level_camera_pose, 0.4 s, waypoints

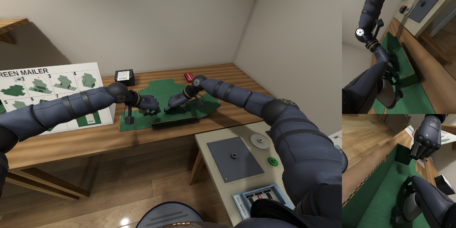R 24 514 480, -4 100 8, -99 -3 -14, 32, tips 16 16 108, 15 82 109, 6 44 75, -10 40 66, -21 39 59. L -97 455 418, -8 96 28, -95 1 -31, 0, tips 15 -38 105, 20 -51 108, 6 -44 65, -10 -40 58, -21 -39 53. Base. Head -11 47. Camera 515, 0 73 68, 100 0 0
R506629370496600508401497486032t500500500i500500500m500500500r500500500l500500500 L476614355492596528405501469000t500500500i500500500m500500500r500500500l500500500 B500500500 E500500

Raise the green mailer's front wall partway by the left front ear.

R507633369499600507401500485040t500495501i499506503m500499500l501500500 L474619360493597522405500469000t506478485i505522482m500499497r499499498l500499499 B500500499
